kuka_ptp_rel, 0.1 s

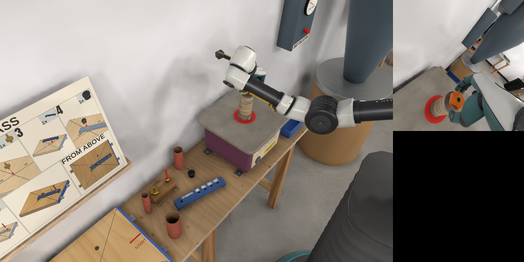R joints 58 -9 49 -44 -108 86, 607 -247 338, 0 1 -100, -3 -100 -1, 47, tips 15 16 124, 24 78 126, 7 78 125, -10 40 66, -21 39 59. Torso joints 453. Base. Camera 242 673 1099, 39 -58 -72, -84 -54 -2

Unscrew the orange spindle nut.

PTP_REL {A1 0.11, A2 0.13, A3 -0.16, A4 0.37, A5 -0.09, A6 0.46}
GRIP(46.9)
